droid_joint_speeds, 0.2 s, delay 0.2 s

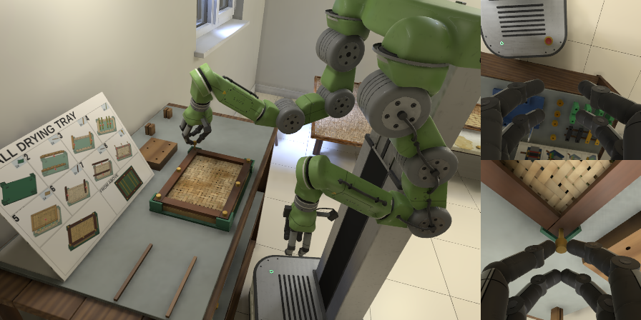R joints -13 -11 68 63 98 151 91, 518 -174 95, 15 -28 -95, 87 50 -1, 10, tips 18 -12 147, 18 14 146, -18 6 147, -18 -7 146. L joints -4 -44 9 148 120 148 30, 192 191 -10, 0 0 -100, 7 100 0, 35, tips 19 25 146, 18 -25 147, -18 -25 147, -18 25 147. Torso joints 670. Base. Camera 410 785 665, -6 -83 -56, -100 0 10

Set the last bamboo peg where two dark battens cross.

[0.00, 0.02, -0.03, 0.01, 0.02, -0.02, 0.02, 1.00, 0.000, -0.012, 0.007, 0.000, 0.018, 0.007, 0.000, 0.018, 0.009, 0.000, -0.017, 0.008, 0.00, 0.00, 0.00, 0.00, 0.00, 0.00, 0.00, 0.72, 0.000, 0.000, 0.000, 0.000, 0.000, 0.000, 0.000, 0.000, 0.000, 0.000, 0.000, 0.000, 0.000, 0.000, 0.000, 0.00]
